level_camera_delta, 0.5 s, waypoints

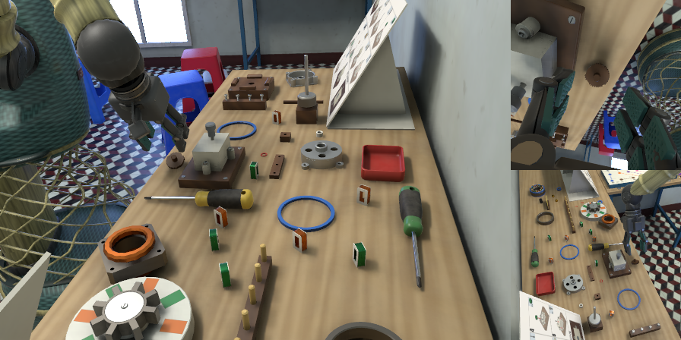R -205 344 734, 9 86 50, -98 -1 19, 60. Camera 423, -4 51 86, 100 8 0

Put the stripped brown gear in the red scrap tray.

R502506503500494500464
